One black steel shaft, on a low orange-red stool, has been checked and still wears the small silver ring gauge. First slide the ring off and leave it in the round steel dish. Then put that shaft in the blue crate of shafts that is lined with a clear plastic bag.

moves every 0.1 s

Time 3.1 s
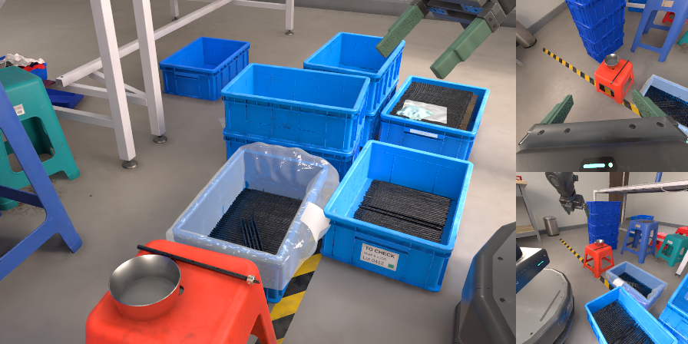C532 R542550391433568469468511594110e624428387

R500500500500500500497
R497504499500501500500
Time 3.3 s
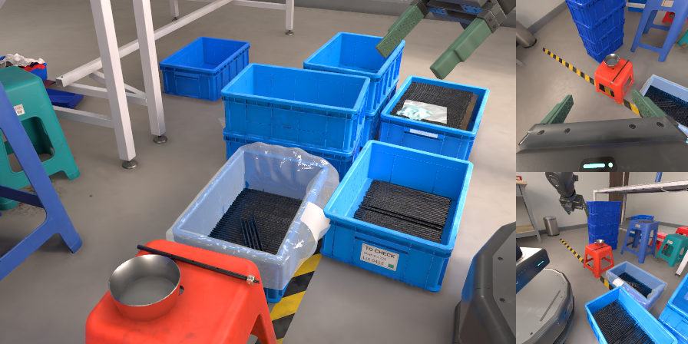C532 R542550391433568470468511594110e624428387

R491510498500502499490
R483519496501503498500
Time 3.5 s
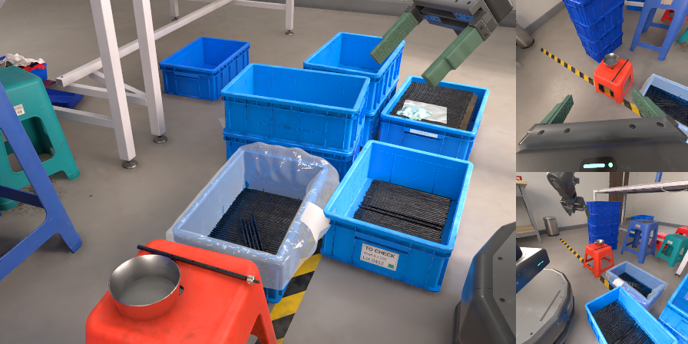C532 R539553390433568471470511595105e620429388

R474528494501504498484
R469534493500505498500
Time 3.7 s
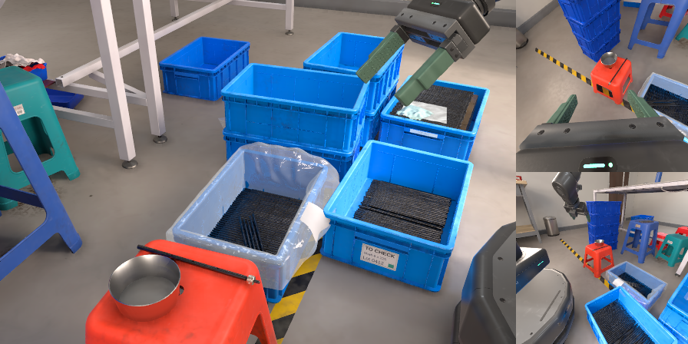C532 R535558389433570473473511596094e611432390

R468536492500506498492
R469535493501508497500
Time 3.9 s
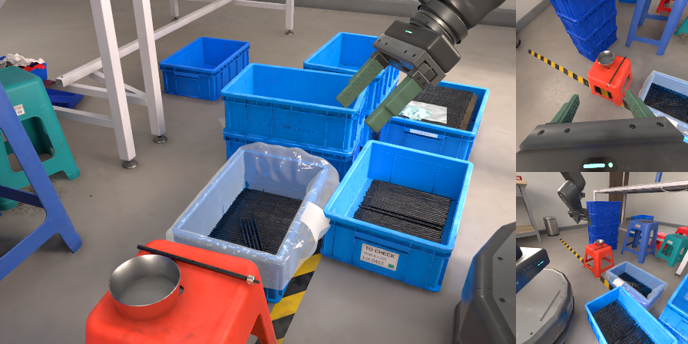C532 R526568387434571477479511597086e599437392

R470535494502510496492
R470535494502513495500
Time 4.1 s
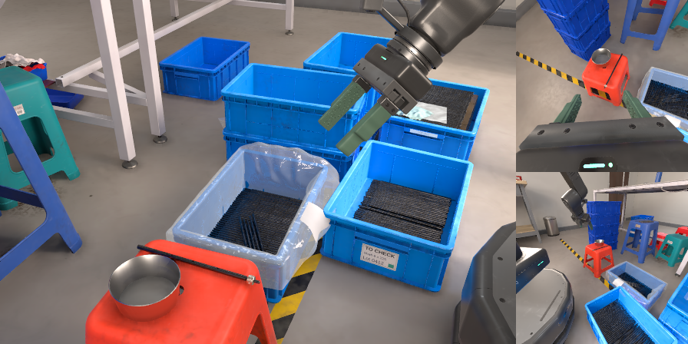C532 R521574386434573482485510598078e589442391

R469535494502515494492
R470533495502515494500
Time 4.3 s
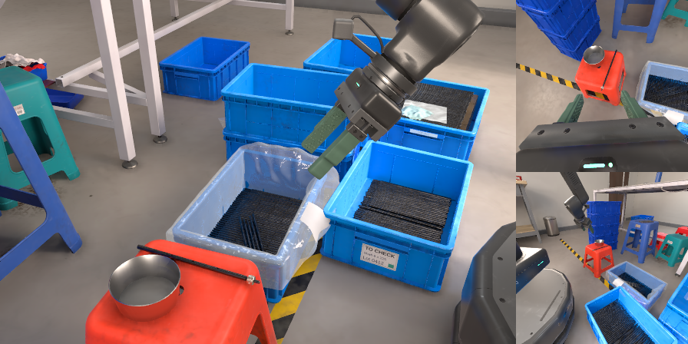C532 R512584384437578493500509600070e580448389

R472531495502513494500
R473530495502513495492e468527492
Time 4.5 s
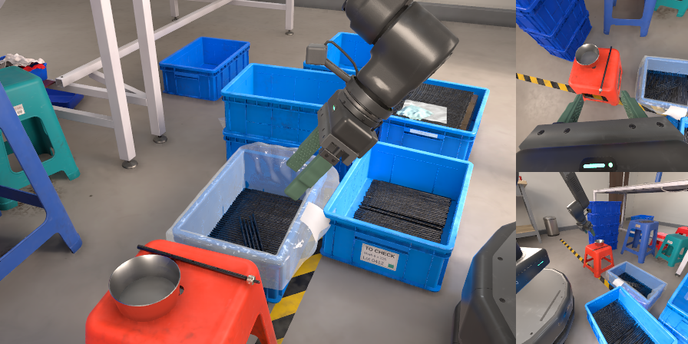C532 R506592383440580500510507599062e573453386

R472532495502513494500e469531494
R470534494502513494493
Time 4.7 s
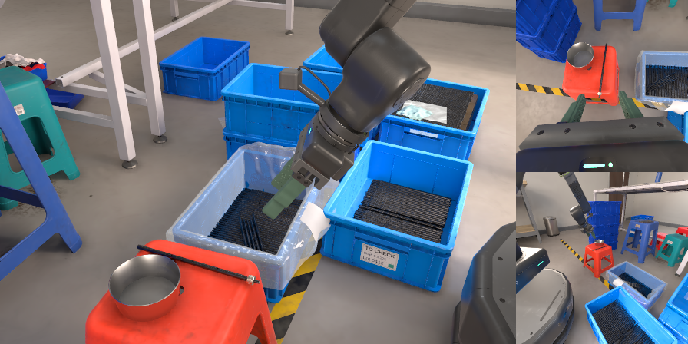C532 R499599382445583508521505598055e565460385

R470535494502513494500
R473531494502513495497
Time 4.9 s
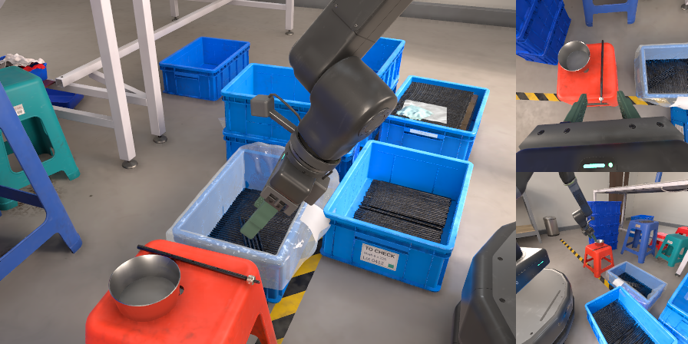C532 R494605381449585513528503596055e558468382

R480523496502510496500
R487514497501506498500
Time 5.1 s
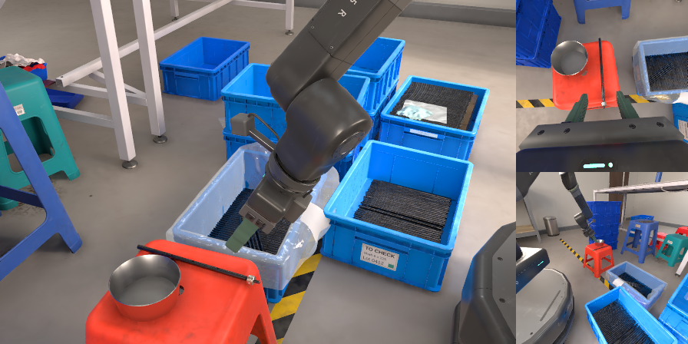C532 R489611380453586518536500593052e554474380

R494506499
hold
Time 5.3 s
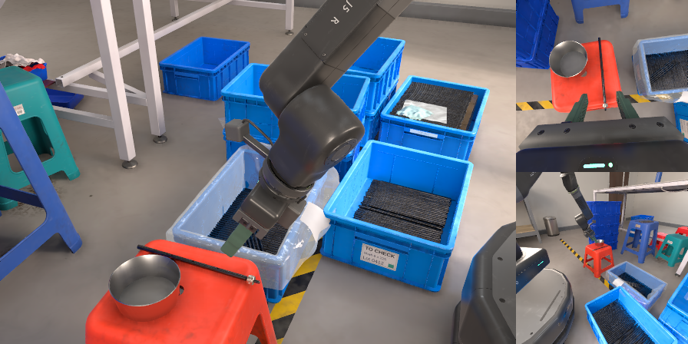C532 R488613379454587519538500592052e553477379

hold
R500499500500500500500
hold
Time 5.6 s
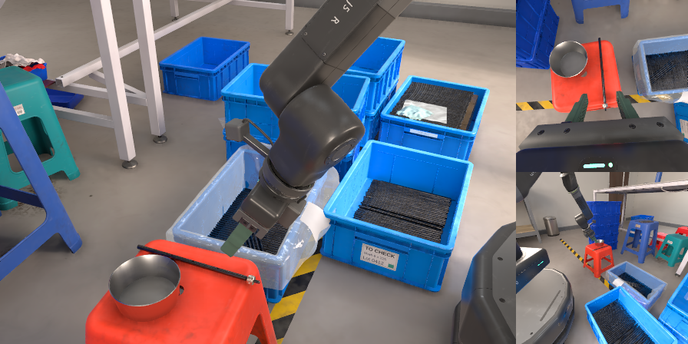C532 R488613379454587519538500592052e553477379

hold
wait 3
R501498500
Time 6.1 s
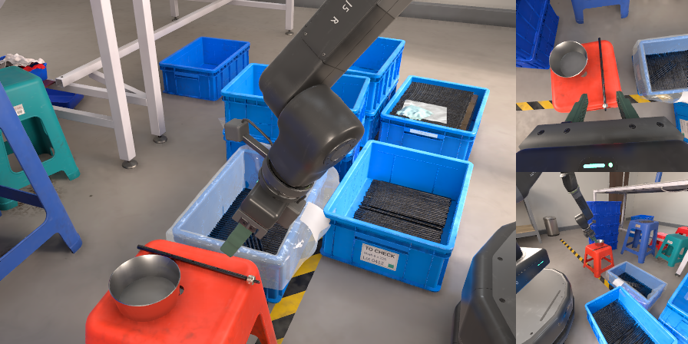C532 R488613379454587519538500592052e553477379

hold
hold
hold
